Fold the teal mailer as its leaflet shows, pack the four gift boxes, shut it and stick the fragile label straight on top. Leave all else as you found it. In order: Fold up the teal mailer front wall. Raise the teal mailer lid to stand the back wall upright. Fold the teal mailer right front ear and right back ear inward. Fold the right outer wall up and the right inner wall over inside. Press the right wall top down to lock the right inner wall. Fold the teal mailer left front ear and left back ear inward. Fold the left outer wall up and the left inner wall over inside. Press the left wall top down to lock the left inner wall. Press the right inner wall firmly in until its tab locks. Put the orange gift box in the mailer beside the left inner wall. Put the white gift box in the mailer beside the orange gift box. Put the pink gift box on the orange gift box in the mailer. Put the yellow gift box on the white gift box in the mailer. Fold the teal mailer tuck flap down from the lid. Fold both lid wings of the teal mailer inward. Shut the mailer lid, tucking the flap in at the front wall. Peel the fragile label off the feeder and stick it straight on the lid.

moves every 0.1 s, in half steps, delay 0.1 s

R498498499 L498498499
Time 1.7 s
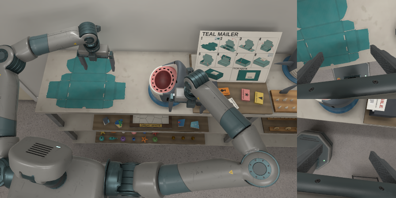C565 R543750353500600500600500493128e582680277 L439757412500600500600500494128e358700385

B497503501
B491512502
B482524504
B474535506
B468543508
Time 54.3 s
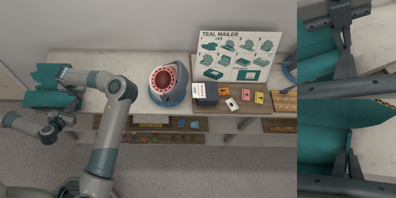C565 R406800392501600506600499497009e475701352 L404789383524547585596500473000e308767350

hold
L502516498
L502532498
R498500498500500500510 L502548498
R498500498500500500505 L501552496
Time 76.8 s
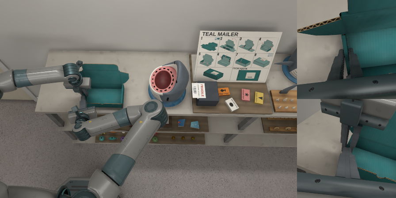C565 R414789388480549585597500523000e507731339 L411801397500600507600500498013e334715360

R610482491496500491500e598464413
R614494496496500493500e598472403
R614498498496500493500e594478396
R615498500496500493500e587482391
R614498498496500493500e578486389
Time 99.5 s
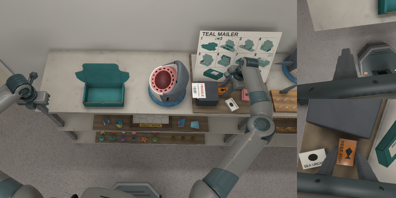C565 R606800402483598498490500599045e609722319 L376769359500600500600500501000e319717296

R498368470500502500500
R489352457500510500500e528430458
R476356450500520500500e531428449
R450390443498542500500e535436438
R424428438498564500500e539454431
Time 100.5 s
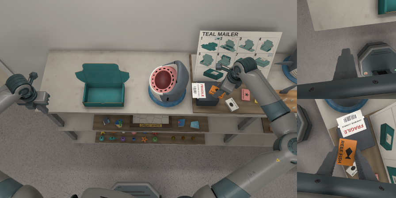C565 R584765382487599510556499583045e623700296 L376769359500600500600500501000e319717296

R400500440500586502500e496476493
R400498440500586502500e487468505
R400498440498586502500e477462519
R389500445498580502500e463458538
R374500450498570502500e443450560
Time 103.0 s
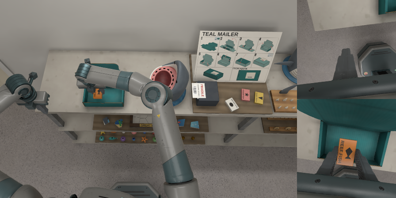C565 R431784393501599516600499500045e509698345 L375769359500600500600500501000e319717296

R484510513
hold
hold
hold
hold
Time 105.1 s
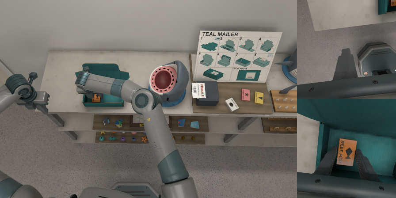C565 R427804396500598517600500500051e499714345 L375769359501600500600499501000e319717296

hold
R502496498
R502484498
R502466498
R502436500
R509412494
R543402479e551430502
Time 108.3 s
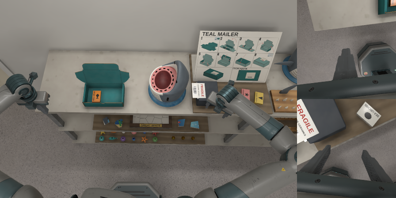C565 R591785366510599513578501438086e630707285 L376769359500600500600500501000e319717296

R622536569502564498500
R583544600501542496500
R540536586501522496500
R514518548
hold
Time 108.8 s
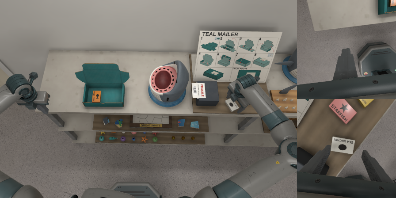C565 R616793380515599507544499410086e626709294 L376769359500600500600500501000e319717296

hold
hold
hold
hold
R496498501
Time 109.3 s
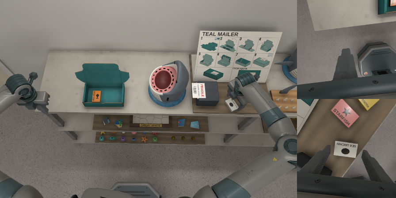C565 R617793382516598507543500410086e625709296 L376769358500600500600500501000e319717296

R494498501
hold
hold
hold
R500514498
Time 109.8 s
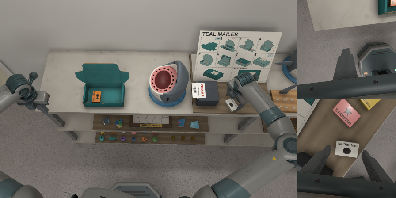C565 R616793383516598508543500410086e625709296 L376769359500600500600500501000e319717296

R498532498
R498546498e498528511
R498546500e498532511
R500532498
R500514498500500500497
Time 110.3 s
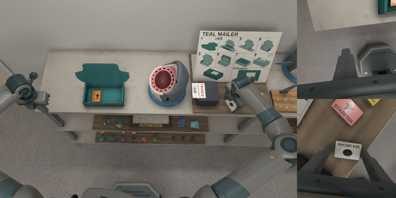C565 R616801383516598507543500410086e625713297 L376769359500600500600500501000e319717296

R500500498
R500498498500500500497
hold
R500498498500500500497
hold
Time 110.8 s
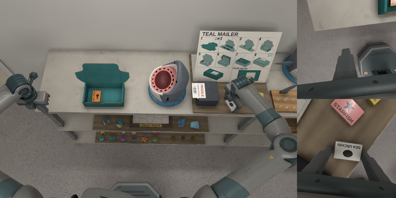C565 R616802383516598507543500410077e625714298 L375769359500600500600500501000e319717296

R500496498500500500497
hold
R500498498500500500497
hold
R500498498500500500497
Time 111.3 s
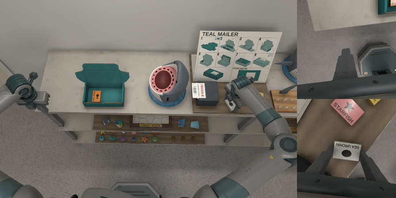C565 R616802383516598507543500410071e625714298 L376769359500600500600500501000e319717296

hold
R500494498502500500497
R500470498
R498444490
R484426452500494500500
R466422413500484500500
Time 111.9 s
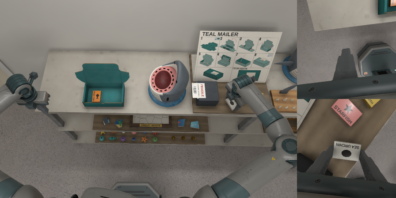C565 R616797382516598508544500410069e625713296 L376769359500600500600500501000e319717296

R426436405500462500500e533486428
R387452427500442500500e515484462
R354470456498426500500e493480507
R338482477496420501500e481478536
R332488487496416501500e470474555
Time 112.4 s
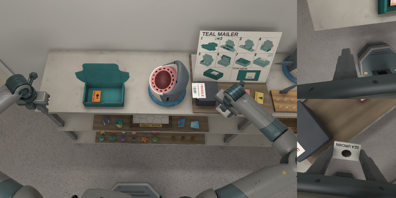C565 R594785367512598514573500432069e631709285 L376769358500600500600500501000e319717296

R330488487498416500500e464476564
R332488485500420500500e455474572
R332490485500426502500e443474583
R331492489498442502500e433470593
R331494493498460502500e416468602
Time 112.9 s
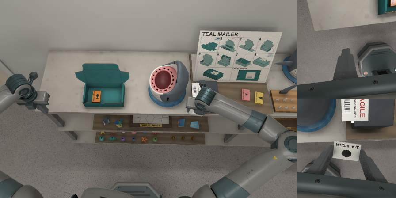C565 R558783364504598518599499486069e623704298 L375769359500600500600500501000e319717296

R332496495498478502500e400468610
R334498496e391470607
R336498496500496502500e378476606
R336500498500498502500e369480600
R338498508e360488593
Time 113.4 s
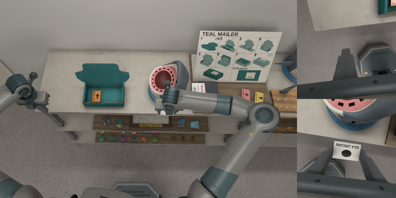C565 R521782364501598517600499499069e601696322 L375769359500600500600500501000e319717296

R341500520e356492584
R347498539e356502574
R352498556e355504562
R359498571
R364498582
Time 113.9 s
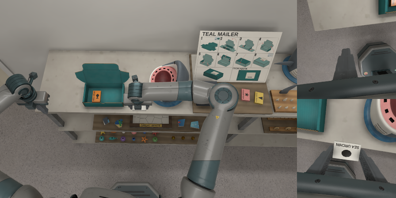C565 R485783372501599517600499500069e568694340 L375770359500600500600500501000e319717296

R366498586
R369502587e355534529
R372516585e353544521
R385528578e362552513
R425526554e405544507
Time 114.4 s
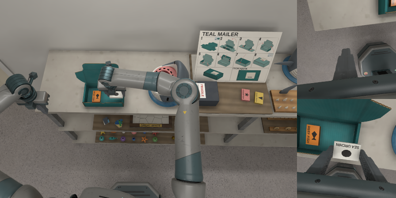C565 R455784391501599516600499500069e536700348 L375769359500600500600500501000e319717296

R467512527e453520501
Re488506500
hold
hold
hold
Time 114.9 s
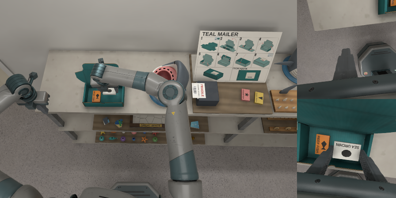C565 R448787396500598517600500500069e524704348 L375769358500600500600500501000e319717296

hold
R504498497
R507498496
hold
hold
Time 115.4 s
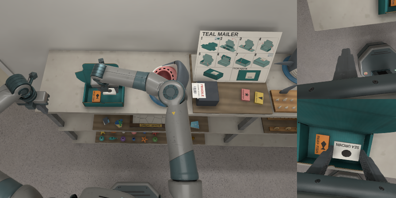C565 R449787396500598518600500500069e524704348 L375769359501600500600499501000e319717296

hold
R502526498
R502556498
R502578498
R502578498
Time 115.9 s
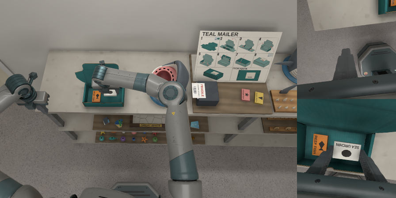C565 R449793396500598518600500500069e525707349 L375769359501600500600499501000e319717296

R502560498
R502540498e488524502
R502518498e494510499
R502508498500500500507
R502500498
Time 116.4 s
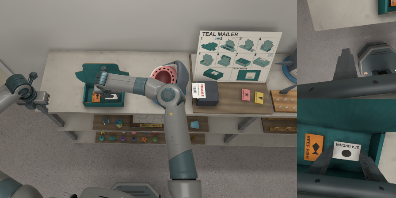C565 R449804396500598518600500500069e523714350 L375769359501600500600499501000e319717296

hold
hold
R502496498
R502484498
R502468498
R504436497
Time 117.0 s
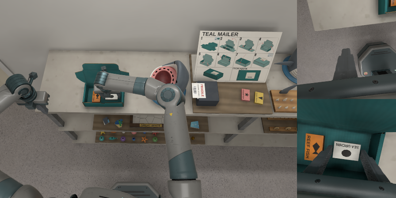C565 R449803396500598517600500500076e523714350 L375769359501600500600499501000e319717296

R509412494
R538400476e545438493
R572412453e582430490
R606438430e617436485
R626468416
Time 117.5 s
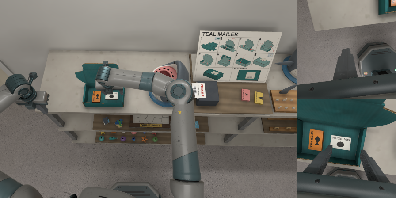C565 R456785391500598518600500500076e531703348 L375769359501600500600499501000e319717296

R635488410
R637496409
R638498413e637484460
R641498419e637484450
R647498432
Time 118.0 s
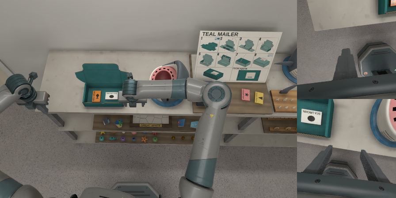C565 R485782372500598518600500500076e563695342 L375769359501600500600499501000e319717296

R655498447498500498497
R660500466
R664500482498500498497e638518413
R664500492e628522407
R662500496500500500497e620524398
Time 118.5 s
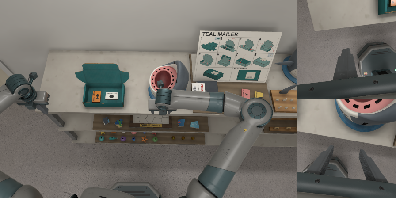C565 R520782364500598518600500500070e595696326 L375769359501600500600499501000e319717296

R661500500500502500500
R660500505500502498497
R661502511500504498500
R658504517500506498497e568534411
R660506525500508498500e554530422
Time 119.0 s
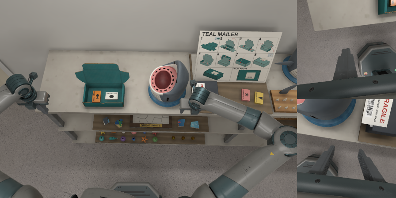C565 R556783365499598517600501499061e620703302 L375769359501600500600499501000e319717296

R657506530500508498500e544528432
R657506532502508498500e533524442
R658506534502510498500
R656504534502510498500
R656506534502510498500
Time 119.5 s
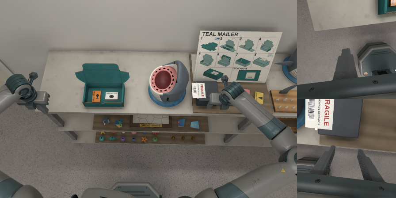C565 R591784372501599517600501493061e630709286 L376769359500600500600500501000e319717296

R656506534502510498500e506514491
R656506536502510498500e500506502
R650510547502508498500e489502529
R639518564502508498500
R606530589502506498500
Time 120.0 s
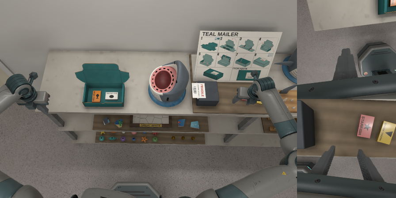C565 R626787380501599517599501486061e632712283 L376769358500600500600500501000e319717296

R570540606
R536532589
R512518551
R502502518
hold
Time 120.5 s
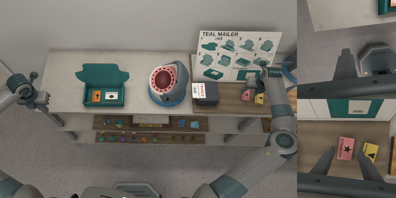C565 R639794397502599516599501484061e623716301 L376770359500600500600500501000e319717296

hold
hold
R496498501500502500500
R498504498
R498520498
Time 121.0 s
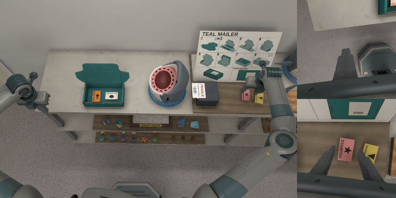C565 R638793397503598517599500484061e622716302 L376769359500600500600500501000e319717296

R495536497
R496546499e492512512
R498542498e493512514
R500524498e494510511
R500508498500502500497
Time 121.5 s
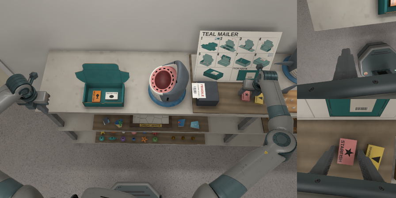C565 R638802397503599517599500483061e622718303 L376769359500600500600500501000e319717296

hold
R498496498500500500497
hold
R498498498500500500497
hold
